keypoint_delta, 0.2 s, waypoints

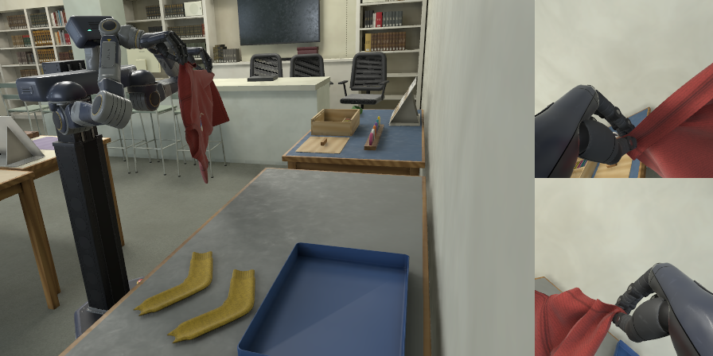R -279 62 1421, 62 79 -1, 79 -62 -2, 0, tips 15 39 124, 21 50 125, 7 50 126, -12 47 122, -28 49 109. L -258 127 1800, 53 85 -4, -84 53 6, 2, tips 16 -35 125, 22 -52 126, 8 -53 127, -13 -47 121, -27 -49 109. Base. Camera 599, -2 32 95, 100 5 0

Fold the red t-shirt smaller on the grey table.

R501500499499500501499500502t504531484i499482491m498490495r500500500l500500500 L502499500501500500493505501t503464483i497521490m497513493r500500500l500500500 B499500500
